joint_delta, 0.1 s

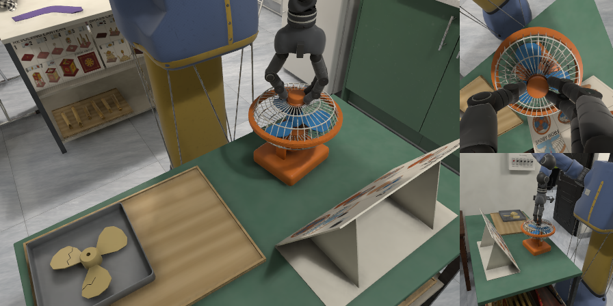R joints 120 20 -108 125 -68 18 140, 571 14 239, 1 1 -100, 60 80 1, 37, tips 0 -30 176, 15 30 179, -15 29 178. Torso joints 687. Camera 1140 -468 755, -64 32 -70, 50 87 -5

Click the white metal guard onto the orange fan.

R517501504498499520498517t500488500i500512499m500513499
